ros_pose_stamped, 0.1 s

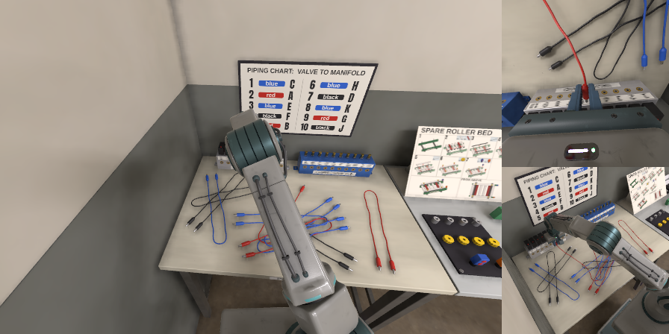R 709 135 105, 18 -3 -98, 13 99 0, 12. Base. Camera 7 148 705, 75 -2 -66, -2 -100 0
pose: {position: {x: 0.7095, y: 0.1352, z: 0.1052}, orientation: {x: 0.066, y: 0.993, z: -0.007, w: 0.093}}
gripper: {position: 0.0119}
base: {forward: 0.0000, left: 0.0000, turn_left: 0.000}

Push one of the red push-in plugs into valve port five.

pose: {position: {x: 0.7204, y: 0.1494, z: 0.0761}, orientation: {x: 0.053, y: 0.994, z: -0.006, w: 0.093}}
gripper: {position: 0.0000}
